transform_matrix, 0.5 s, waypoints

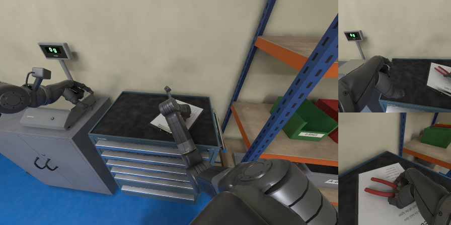R 500 -477 34, 54 -22 -81, -37 -93 0, 26, tips 13 19 124, 14 74 125, 6 45 63, -10 43 56, -22 42 51. L 592 -67 245, -1 -62 -79, -91 33 -25, 50, tips 15 -2 125, 15 -91 125, 6 -43 74, -10 -41 67, -21 -39 60. Camera 62 -54 523, 62 -48 -63, -61 -79 0
right matrix: 0.753 -0.374 0.542 0.500 -0.303 -0.928 -0.218 -0.477 0.584 0.000 -0.812 0.034; gripper: 0.026; thumb: 0.013 0.019 0.124; index: 0.014 0.074 0.125; middle: 0.006 0.045 0.063; ring: -0.010 0.043 0.056; little: -0.022 0.042 0.051
left matrix: -0.415 -0.910 -0.007 0.592 -0.713 0.330 -0.619 -0.067 0.565 -0.252 -0.785 0.245; gripper: 0.050; thumb: 0.015 -0.002 0.125; index: 0.015 -0.091 0.125; middle: 0.006 -0.043 0.074; ring: -0.010 -0.041 0.067; little: -0.021 -0.039 0.060

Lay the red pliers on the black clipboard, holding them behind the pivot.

right matrix: 0.739 -0.373 0.562 0.500 -0.362 -0.922 -0.136 -0.477 0.569 -0.103 -0.816 0.021; gripper: 0.011; thumb: 0.017 0.047 0.116; index: 0.019 0.046 0.117; ring: -0.010 0.042 0.056; little: -0.021 0.041 0.052
left matrix: -0.415 -0.910 -0.007 0.591 -0.713 0.330 -0.619 -0.067 0.565 -0.252 -0.785 0.245; thumb: 0.015 -0.003 0.125; index: 0.016 -0.090 0.125; ring: -0.010 -0.041 0.066
